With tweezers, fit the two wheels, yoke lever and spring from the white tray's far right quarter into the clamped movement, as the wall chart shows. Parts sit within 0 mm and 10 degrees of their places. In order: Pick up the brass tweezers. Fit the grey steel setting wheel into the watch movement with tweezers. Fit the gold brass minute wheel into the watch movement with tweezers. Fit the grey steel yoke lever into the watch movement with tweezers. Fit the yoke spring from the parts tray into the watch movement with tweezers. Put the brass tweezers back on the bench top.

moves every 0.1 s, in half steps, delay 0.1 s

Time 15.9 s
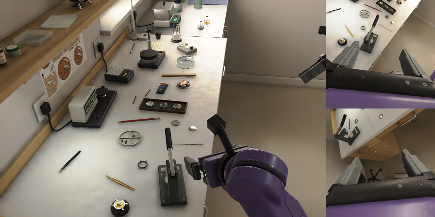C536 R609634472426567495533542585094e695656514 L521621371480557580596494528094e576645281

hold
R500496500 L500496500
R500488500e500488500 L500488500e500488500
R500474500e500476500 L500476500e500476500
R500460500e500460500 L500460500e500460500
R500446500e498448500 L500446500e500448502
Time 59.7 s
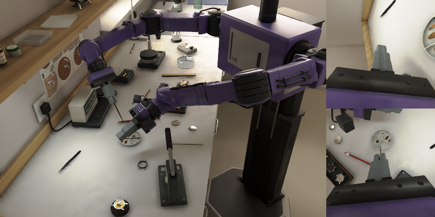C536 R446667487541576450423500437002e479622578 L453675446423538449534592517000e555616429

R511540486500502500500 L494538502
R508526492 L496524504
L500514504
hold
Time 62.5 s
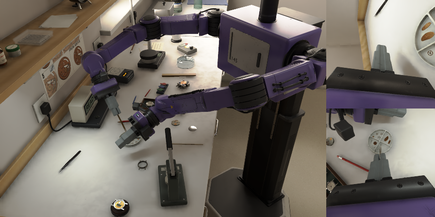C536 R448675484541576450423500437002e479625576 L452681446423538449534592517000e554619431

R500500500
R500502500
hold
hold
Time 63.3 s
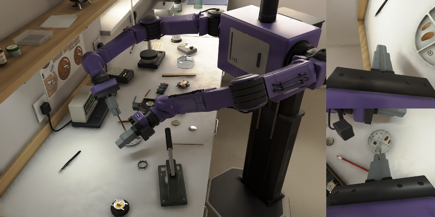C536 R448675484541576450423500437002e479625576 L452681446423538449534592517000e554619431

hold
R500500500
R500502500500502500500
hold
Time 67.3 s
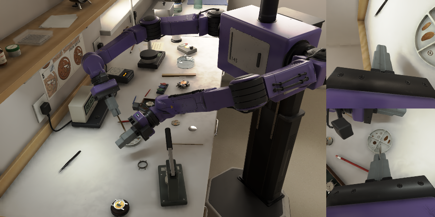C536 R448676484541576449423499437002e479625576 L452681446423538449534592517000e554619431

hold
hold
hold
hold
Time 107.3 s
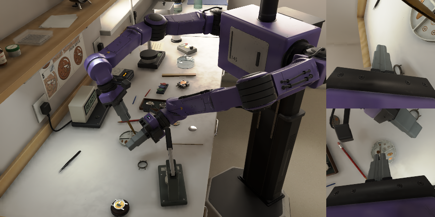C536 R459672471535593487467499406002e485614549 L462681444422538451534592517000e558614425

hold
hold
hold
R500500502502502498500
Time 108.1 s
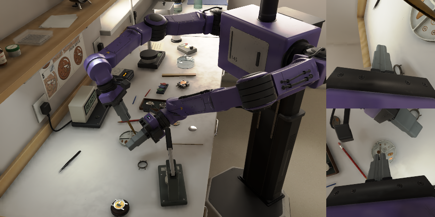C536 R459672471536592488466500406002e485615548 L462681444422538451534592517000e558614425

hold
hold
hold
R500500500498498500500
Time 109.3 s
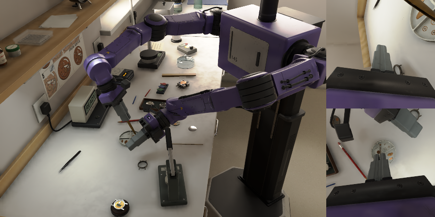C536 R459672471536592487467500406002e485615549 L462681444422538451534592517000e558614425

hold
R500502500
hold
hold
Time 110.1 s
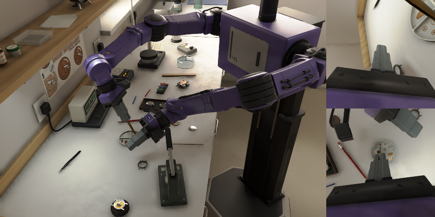C536 R459672471536592487467500406002e485615548 L462681444422538451534592517000e558614425

hold
R500500500500500500490
hold
hold
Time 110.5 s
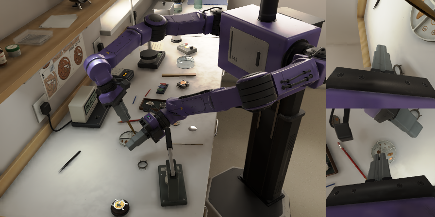C536 R459672471536592487467500406002e485615548 L462681444422538451534592517000e558614425

hold
hold
hold
hold
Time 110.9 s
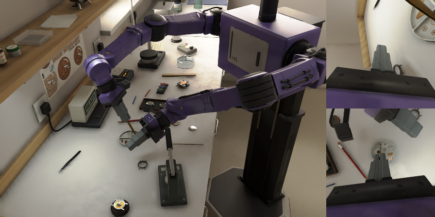C536 R459672471536592487467500406002e485615548 L462681444422538451534592517000e558614425

hold
hold
hold
hold
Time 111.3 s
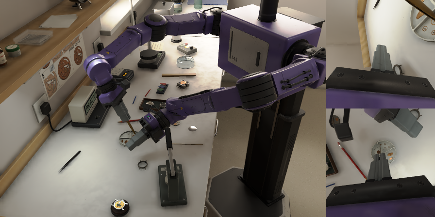C536 R459672471536592487467500406002e485615548 L462681444422538451534592517000e558614425

R500498500
R500496500
hold
hold
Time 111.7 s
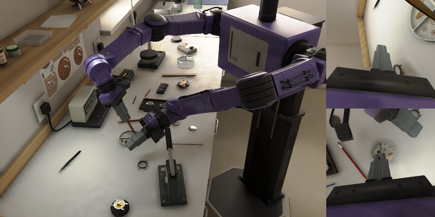C536 R459672471536592487467500406002e485615548 L462681444422538451534592517000e558614425

hold
hold
hold
hold
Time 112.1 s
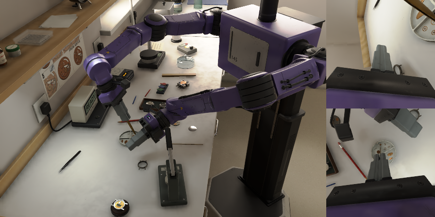C536 R459672471536592487467500406002e485615548 L462681444422538451534592517000e558614425

hold
R500492500 L504480494
R502484502500498502500 L508462492500504500500
R510468512500498512500 L510450504498510498500
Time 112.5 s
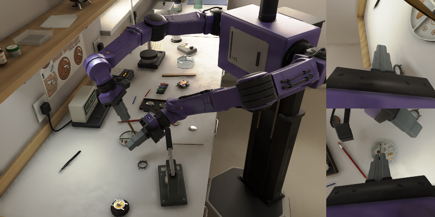C536 R459671471536592487467500406002e485614548 L462680444422538451534592516000e559613424

R521454523499494522500 L511452520494520496500e523468479
R532438537499492532500 L508458542492528494500e519474483
R536428547500490540500 L506466552490532492500
R542424550500490544500 L504476542492524494500
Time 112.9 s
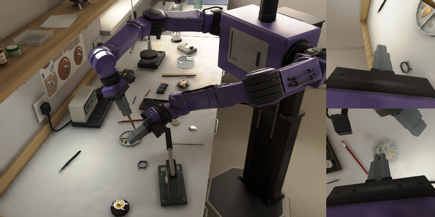C536 R461666474528595488469497405002e483609556 L463674446418538457537592512000e561609422

R542430548500490544500
R534448537499492532500 L500494510498506498500
hold
hold
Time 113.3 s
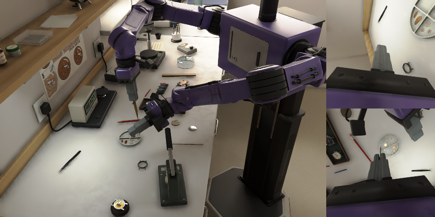C536 R467654481505599488476489403002e483599570 L464671451415539464540591504000e563607421

hold
hold
hold
B500500499
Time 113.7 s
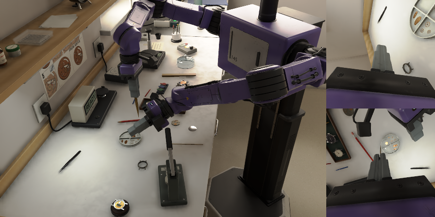C536 R468654482504599488477489403002e483599571 L463671451415539464541591504000e562607421

B495500493
B487500481
R500498506 B476501469
L504494510 B467501460
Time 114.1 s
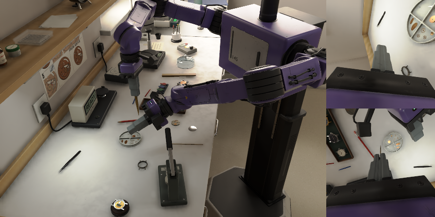C536 R467654487503599489473490404002e487599576 L462671456414540467541591503000e560607423

B459501453
B454501444
R504498500 L502498500 B450502435
B447502430
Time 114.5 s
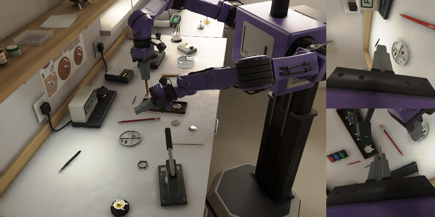C536 R479653521501599487456489411002e519599608 L468671492410539484540591495000e558607443

R500500504 B447502429
B449502430
B453502433
B458501442
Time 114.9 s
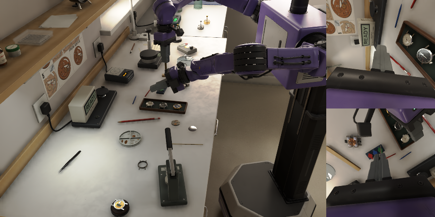C536 R500653556498599487438489422002e556599632 L483671530408539503538591487000e560607462

B466500452
R496502494 B475500464
L496504496 B484499476
L494504496
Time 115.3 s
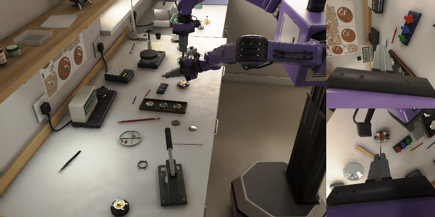C536 R516653573496599488429489430002e575599640 L495670549409539514536591482000e563607471

R494502494 L496504494
hold
L498502496
hold
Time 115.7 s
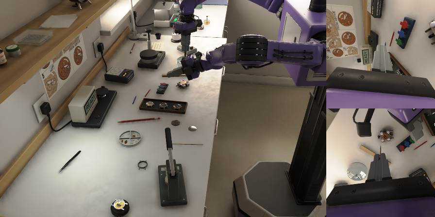C536 R516654574497599488428489431002e578599641 L496671550409539515537591482000e563607472

hold
hold
hold
R496504498500500498500 L496502498 B500500500
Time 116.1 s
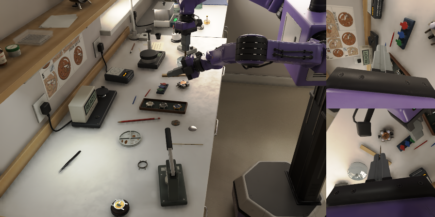C536 R517653575496599488428489431002e578599641 L496671551409539516536591482000e563607472

R486516491504500490500 L486510499
R475532483505498482500 L476522499
R471544477505498480500 L472534501
R475548475505498484500 L476540501
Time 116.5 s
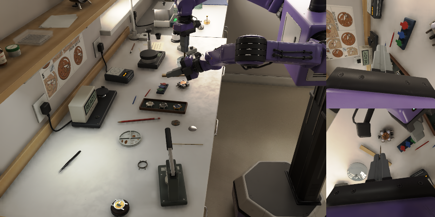C536 R516655574501599489428493431002e576599637 L495672551409539516536591482000e563608472

R485548479504500490500 L486542503
R493540484 L496536506
R500528490 L502526506
L502514504
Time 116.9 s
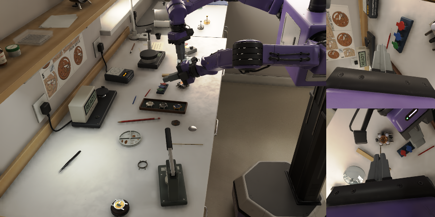C536 R512663570508599492428500431002e571603629 L492679551409539516536591482000e562613475

hold
hold
hold
hold
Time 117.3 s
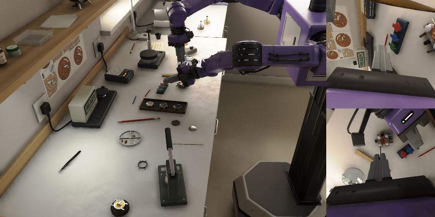C536 R512665570508599491428500431002e571603629 L492680552409539516536591482000e562613475

hold
R500486500498502498500 L502480494
R502470498496502496500 L503462486
R506446498490506490500 L513444477502496500500
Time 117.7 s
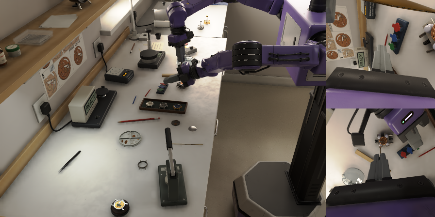C536 R512664570509599491428500431002e571603629 L492679551409539516536591482000e562612474

R512430496485508487500 L525436473504492500500
R516418497479510483500 L541432472506486500500
R518416497477512481500 L549428472506484502500
R520416499477512479500 L555428474506482502500
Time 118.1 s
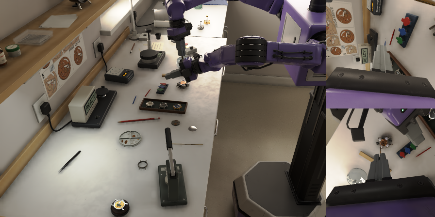C536 R514654569515597483425500434002e573600630 L496669547409539513537592485000e564604470

R518420497477510479500 L555430474506480502500
R514440497483508485500 L555432476506480500500
L551438476506482500500
L537454482504486500500e514468491
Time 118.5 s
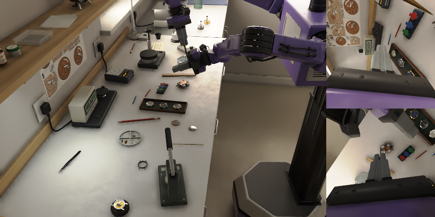C536 R516643569522594472422500438002e573598631 L503660544408538506538592491000e566598468

Le506488494
hold
hold
hold
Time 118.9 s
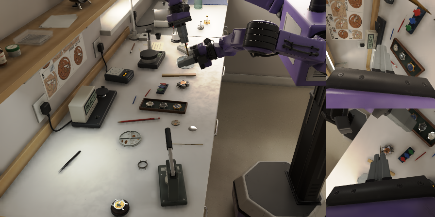C536 R516641569523593470421500439002e574598631 L508654542408538502538592495000e568594467

hold
B501500501
B505500507
B513500519
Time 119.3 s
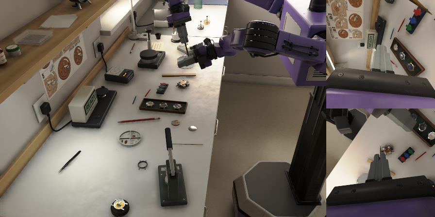C536 R516641569523593470421500439002e573598631 L508654542408538501538592495000e568594467

L498502498 B523501534
R494504494 L494504494 B532501548
B540502559
B547503568
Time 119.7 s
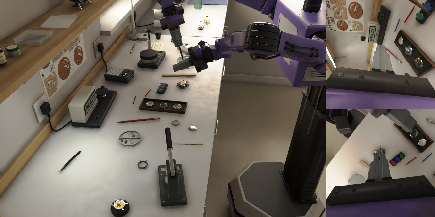C536 R504641555526593473428500431002e550598620 L499654527408538492538592499000e566594456

R500500494500498500500 L500500496 B551504576
L500500496 B553504578
B554504577
B553504574
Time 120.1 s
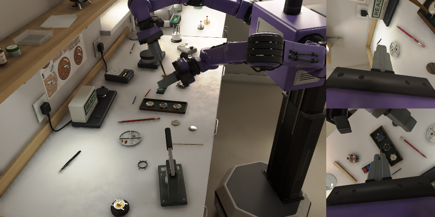C536 R484641520532593479445500416002e515598593 L485654492412538472538592507000e566594437

B549503571
B543503563
B537502553
R504496504 B529502541
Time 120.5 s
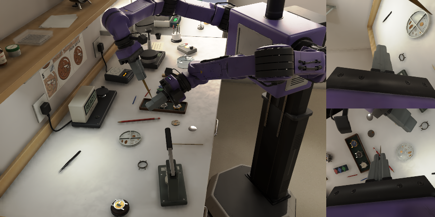C536 R473642485535593486463500407002e489598565 L479655458419538455536592515000e569594422

B519501527
R500498508 L502496506 B509501513
L502496510
hold
